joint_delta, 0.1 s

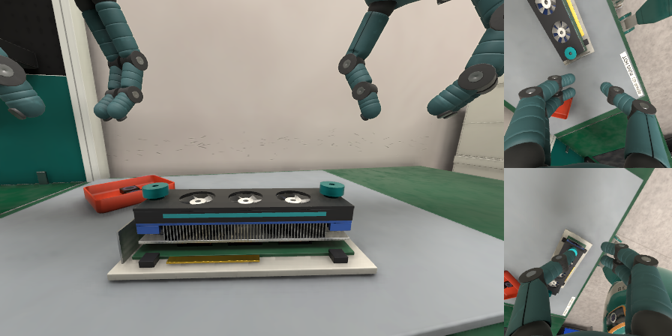R joints 120 73 -62 130 -66 96 53, 360 -147 167, 1 0 -100, -82 -57 -1, 37, tips 0 -27 145, 12 27 146, -12 27 147. L joints 110 69 -49 132 -68 103 -114, 353 145 166, 2 -1 -100, -89 45 -2, 37, tips 0 27 146, 12 -27 147, -12 -26 146. Torso joints 383. Base. Camera 188 -2 141, 98 -2 -20, -2 -100 0

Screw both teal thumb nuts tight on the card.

R501516508503512507490499t500499500i500500500 L503511508499517510493499t500500500i500500500m500499500
